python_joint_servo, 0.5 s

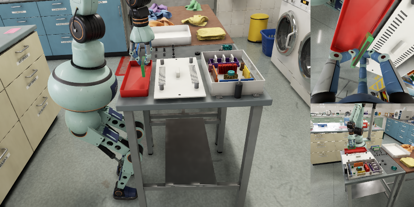R joints 37 -8 137 9 43 -40, 213 -166 110, -1 1 -100, 100 -5 -1, 5, tips 0 -17 146, 7 5 144, -4 5 146. Torso joints 202. Base. Camera 276 -1119 513, -3 84 -54, 100 -1 -7
arm.servo_j([0.646, -0.133, 2.396, 0.160, 0.750, -0.704])
arm.gripper.move(0.005)
arm.move_thumb(0.000, -0.017, 0.146)
arm.move_index(0.007, 0.005, 0.144)
arm.move_middle(-0.004, 0.005, 0.146)
torso.move(0.202)
base.move(0.000, 0.000, 0.000)

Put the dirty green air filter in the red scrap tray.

arm.servo_j([0.623, -0.097, 2.396, 0.145, 0.728, -0.664])
arm.gripper.move(0.008)
arm.move_thumb(0.000, 0.002, 0.136)
arm.move_index(-0.013, -0.008, 0.130)
arm.move_middle(0.016, -0.009, 0.128)
